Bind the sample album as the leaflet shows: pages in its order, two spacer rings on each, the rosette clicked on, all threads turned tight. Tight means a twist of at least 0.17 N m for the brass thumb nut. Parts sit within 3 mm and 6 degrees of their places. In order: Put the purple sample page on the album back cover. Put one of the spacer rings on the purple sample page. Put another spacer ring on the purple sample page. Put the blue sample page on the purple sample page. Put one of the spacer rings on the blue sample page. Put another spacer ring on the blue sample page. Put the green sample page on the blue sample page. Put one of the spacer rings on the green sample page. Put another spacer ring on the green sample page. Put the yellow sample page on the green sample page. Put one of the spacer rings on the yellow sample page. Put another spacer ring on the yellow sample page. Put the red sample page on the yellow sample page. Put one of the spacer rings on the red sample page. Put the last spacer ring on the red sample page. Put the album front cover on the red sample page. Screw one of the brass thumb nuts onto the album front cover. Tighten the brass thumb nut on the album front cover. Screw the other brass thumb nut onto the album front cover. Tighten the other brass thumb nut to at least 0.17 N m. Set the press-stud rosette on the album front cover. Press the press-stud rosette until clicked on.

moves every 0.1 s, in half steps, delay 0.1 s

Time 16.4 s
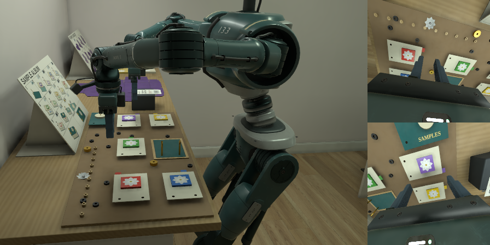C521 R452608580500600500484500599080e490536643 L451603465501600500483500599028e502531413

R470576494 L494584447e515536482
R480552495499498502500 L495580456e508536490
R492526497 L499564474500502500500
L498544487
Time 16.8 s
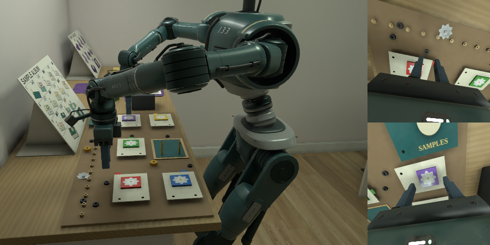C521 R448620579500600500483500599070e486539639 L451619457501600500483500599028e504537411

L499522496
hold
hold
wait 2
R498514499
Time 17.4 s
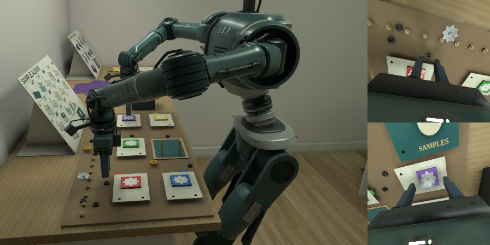C521 R448620579500600500483500599070e486540639 L451623456500600500484500599028e504539411

R498526499
R500532500500498500500
R500528500
R501520498
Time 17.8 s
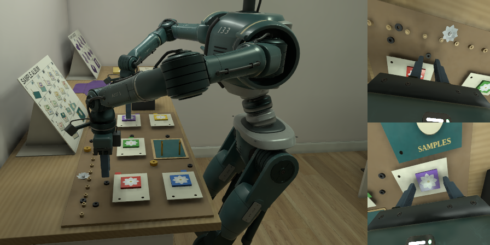C521 R447624579500600500483500598070e485541638 L450623456500600500484500599028e504539411

R501510498500500500482
R500504500
hold
hold
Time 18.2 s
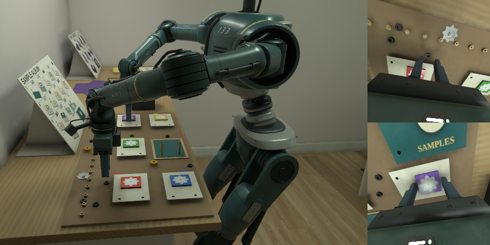C521 R447627578500600500482500598056e484542638 L451622456500600500484500599028e504539411

hold
hold
R503482497500500500496
R510464489
R527458465
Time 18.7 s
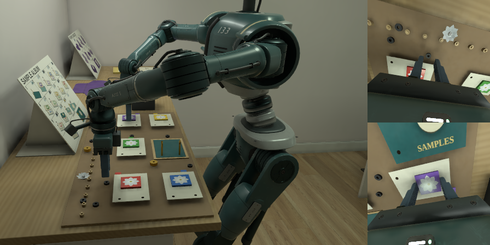C521 R448625578500600500482500598055e485541638 L450623456501600500484500599028e504539411

R546462442
R558472427e472490473
R562482422e463492461
R564488421
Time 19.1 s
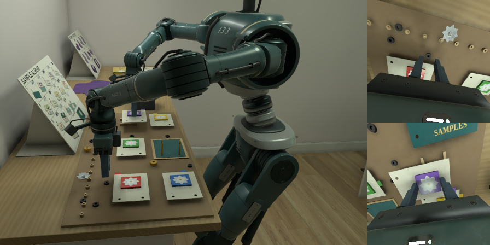C521 R458618566499600500482500598055e480539633 L451623456501600500484500599028e504539411

R567488420
R567488420499502497500
R565490419
R565490419
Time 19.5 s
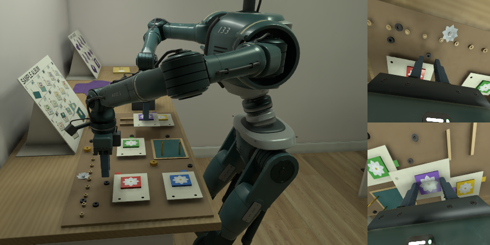C521 R470615551500600500483500598055e473540624 L451622456500600500484500599028e504539411

R567490420e456500410
R564490423e462500404
R558494432e472510413
R544502448
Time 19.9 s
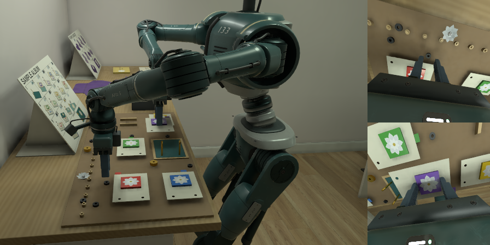C521 R484613535500600500483500599055e463541605 L451622456500600500484500599028e504539411

R529508466
R512504483
hold
hold
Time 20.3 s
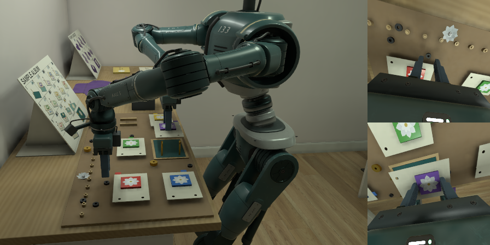C521 R491614527500600500483500599055e461543595 L451623456500600500484500599028e504539411

hold
hold
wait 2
R503504486
R506508472500498500500
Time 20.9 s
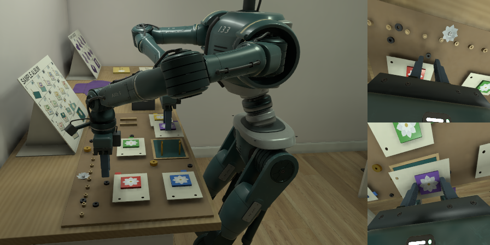C521 R491614527500600500483500599055e461543595 L451623456500600500484500599028e504539411

R506508470
R505504480
R503504492
R501506496
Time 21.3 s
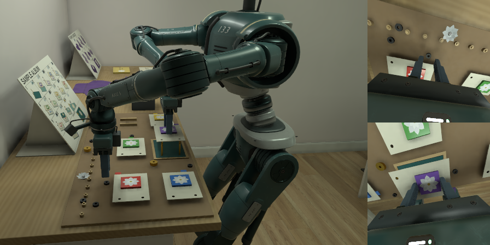C521 R492615522500600500482500598055e460545589 L451623456500600500484500599028e504539411

R500508500
R500508500
R500506500
hold
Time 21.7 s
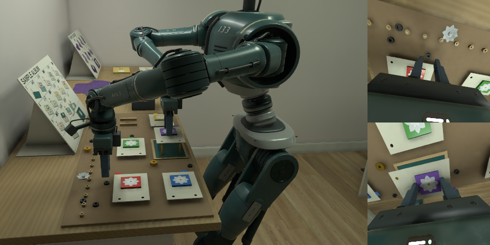C521 R492617521500600500482500598055e460546588 L451623456500600500484500599028e504539411

hold
hold
R497508501
R497516503
R500514500
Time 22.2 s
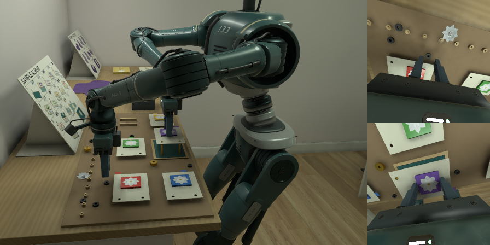C521 R492618521500600500482500598055e460546588 L451622456500600500484500599028e504539411

R506508496
R503506499
R497504503
R497502503
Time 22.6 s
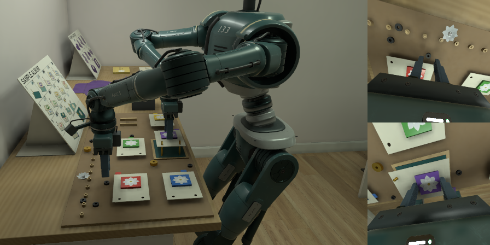C521 R492620521500600500482500598055e460548588 L451623456500600500484500599028e504539411

R500504500
hold
hold
hold
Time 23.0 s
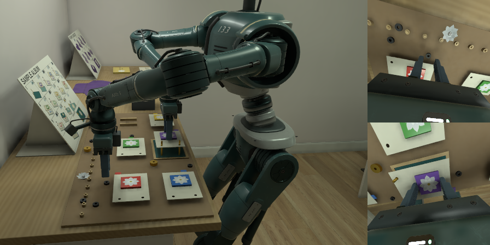C521 R492621522500600500482500598055e460548588 L451623456500600500484500599028e504539411

R500512500 L500516500
R500526500 L500530500
R500536500 L501536498
R500536500 L498530499501500503500
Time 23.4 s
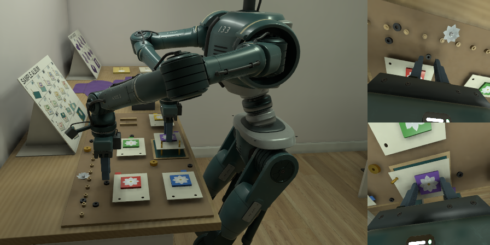C521 R492623521500600500482500598055e461550588 L451626456501600500484500599028e503541412

R500528500 L500522500
R500516500500500500513 L500512500500500500484
hold
R500504500
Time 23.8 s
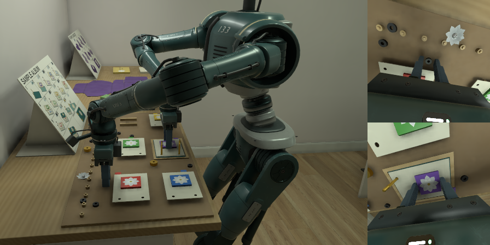C521 R492629521500600500482500598056e461553587 L450630456500600500484500599022e503543412

hold
R500500500
L500500500500500500496
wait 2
R495482502499500502460 L503482503
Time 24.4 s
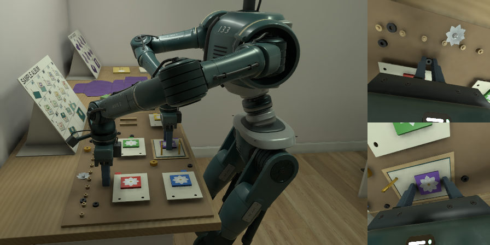C521 R492629521500600500482500598068e461553587 L451631456500600500484500599015e503543412

R485466507 L509464512
R458464521 L524454534
R432472535 L541458557e495472502
R416482544 L552466574
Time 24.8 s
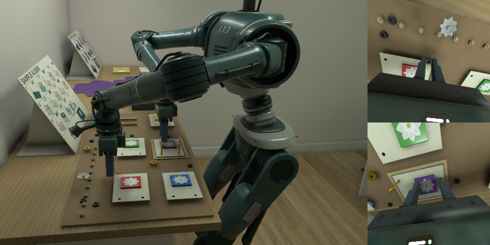C521 R486623524499600500482500598043e461549591 L454623460500600500484500599015e504541411

R410492549 L558474580
R407498547 L560478583
R407500547 L560480583
R406500549502502501500 L558482582
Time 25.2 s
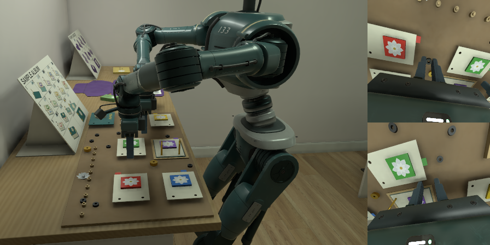C521 R467622534500600500482500598028e464545605 L466618477500600500484500599015e500537415

R408504550 L558484580e466490543
R414512546 L557486578
R424522539 L553488572
R448530526 L540496555
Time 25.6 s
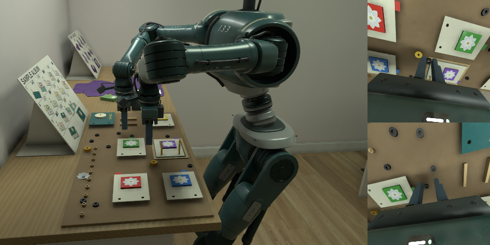C521 R448624544500600500483500599028e466543612 L478614494500600499484500599015e493535423

R474528514 L525502537
R492520504 L511504517
hold
hold
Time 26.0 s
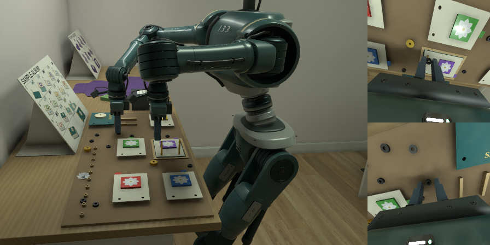C521 R443628546500600500483500599028e467546613 L483614501500600500484500599015e489537430

hold
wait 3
L510504501
L520506503
L520506503
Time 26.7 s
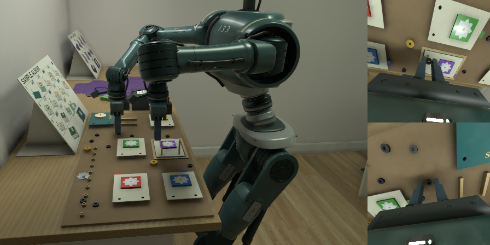C521 R443628546500600500483500599028e467546612 L483615501500600500484500599015e489537430

L512504502
L506506500
L502506501
L502508501
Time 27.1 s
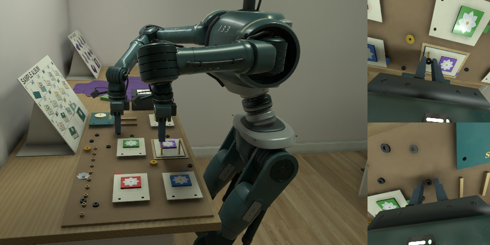C521 R443628546500600500483500599028e467546612 L486616501500600500484500599015e489538430

L500508500
hold
hold
hold
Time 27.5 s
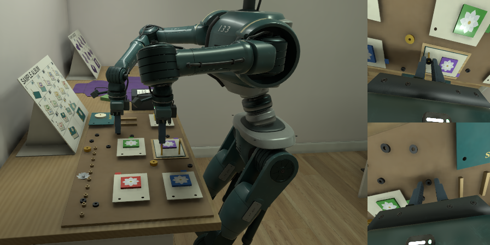C521 R443628546500600500483500599028e467546612 L486617501500600500484500599015e489539430

R502506501 L500516500
R503512499 L499536502
R503512499 L499548502e496526511
R500508500 L500550500e497526509
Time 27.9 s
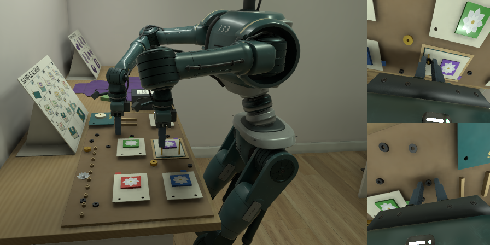C521 R443630546500600500483500599028e467547612 L486624502500600500484500599015e488542431

Re498498499 L500538500e498518506
R500502500500502500483 L500522500500500500513
L500508500
hold
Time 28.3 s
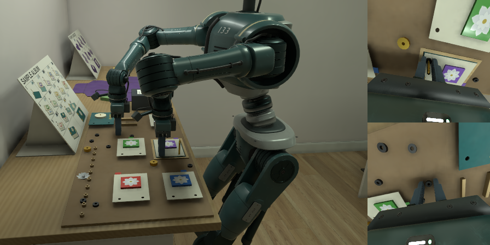C521 R443631546500600500484500599019e466546612 L486629502500600500484500599020e488545432

hold
hold
R500500500500500500496
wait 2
L500476500
R500496500 L500450500500500500540
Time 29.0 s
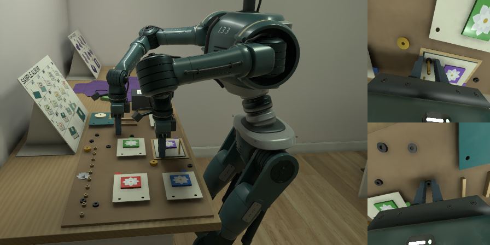C521 R443631546500600500484500599015e466546612 L487629502500600500484500599028e488545432

R505480498 L501426498500500500540
R512464490 L502414494500500500540
R535458472 L506424479500500500532
R559460453 L512446460e529458455
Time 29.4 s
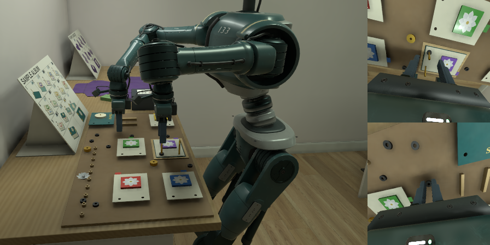C521 R447625544500600500484500599015e466544612 L487611500499600500484500599056e490535428

R577468440 L519476435
R582478436 L526500416
R582484436 L527514406
R583484434 L529516402
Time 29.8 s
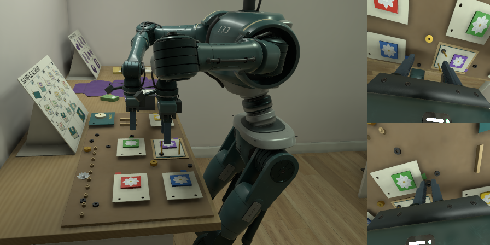C521 R461620532499600501484499599015e464542606 L491609486500600500484500599070e499532417

R583484434 L531516403
R585486435 L531516403
R582486436499500497500 L527516408
R582486436e494500417 L524514415e605504455
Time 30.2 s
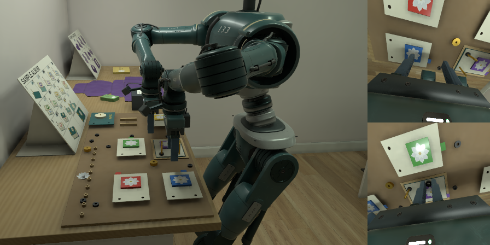C521 R481616517499600500484500599015e460543588 L498613463500600501484499599070e526535397

R581488440 L520510433
R575490444 L514508456
R556498456 L506504479
R535504472
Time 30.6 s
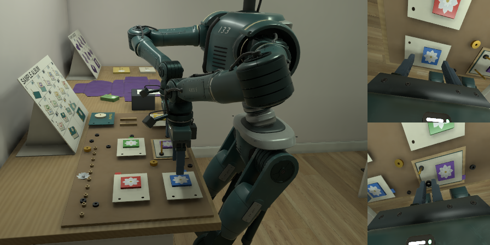C521 R496614506500600500484500599015e460544571 L502614453500600500484500599070e540536392

R515504486
R504502495
hold
hold
hold
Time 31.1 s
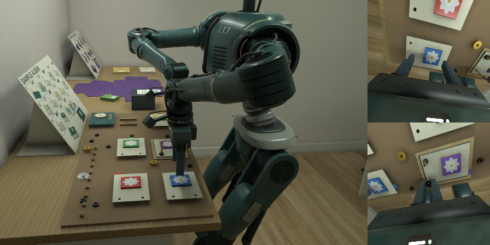C521 R498615504500600500484500599015e461545568 L501614453500600500484500599070e539536392

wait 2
R511502504
R521506506
R522506504
R514506503
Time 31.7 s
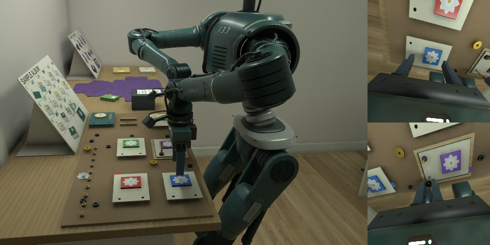C521 R502615505500600500484500599015e461546567 L501614453500600500484500599070e539536392

R508506503
R504506501
R501506498
R500508500
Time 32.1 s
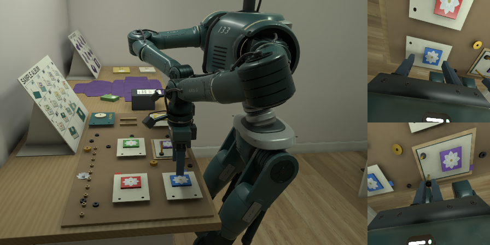C521 R503616505500600500484500599015e461546567 L501614453500600500484500599070e539536392

hold
hold
hold
R498518499
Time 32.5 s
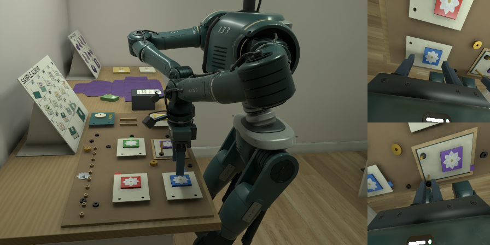C521 R503617505500600500484500599015e461547567 L501614453500600500484500599070e539536392

R498536499
R500548500
R500552500
R498538499
